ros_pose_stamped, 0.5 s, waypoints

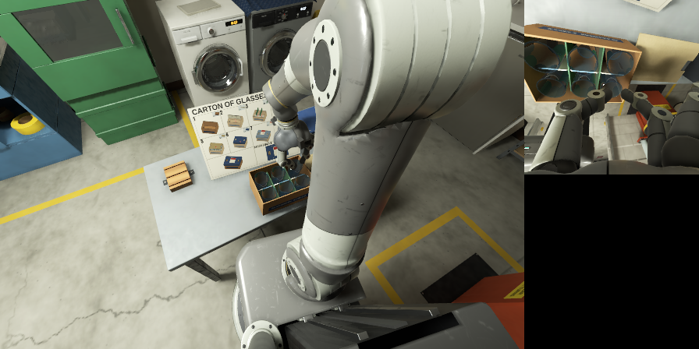R 400 -81 166, -17 -21 -96, 27 -95 16, 14, tips 0 -11 175, 30 127 155, 0 26 178, -30 127 155. Base. Camera 7 140 772, 52 -13 -84, -24 -97 0
pose: {position: {x: 0.4000, y: -0.0815, z: 0.1656}, orientation: {x: 0.983, y: 0.127, z: -0.098, w: 0.094}}
gripper: {position: 0.0137}
thumb: {thumb_x: 0.0000, thumb_y: -0.0107, thumb_z: 0.1750}
index: {index_x: 0.0303, index_y: 0.1270, index_z: 0.1548}
middle: {middle_x: 0.0000, middle_y: 0.0263, middle_z: 0.1783}
ring: {ring_x: -0.0303, ring_y: 0.1267, ring_z: 0.1550}
base: {forward: 0.0000, left: 0.0000, turn_left: 0.000}

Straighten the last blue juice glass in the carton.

pose: {position: {x: 0.4114, y: -0.0808, z: 0.1551}, orientation: {x: 0.898, y: 0.400, z: -0.120, w: 0.142}}
gripper: {position: 0.0136}
thumb: {thumb_x: 0.0000, thumb_y: -0.0105, thumb_z: 0.1750}
index: {index_x: 0.0303, index_y: 0.1279, index_z: 0.1539}
middle: {middle_x: 0.0000, middle_y: 0.0257, middle_z: 0.1783}
ring: {ring_x: -0.0303, ring_y: 0.1271, ring_z: 0.1552}
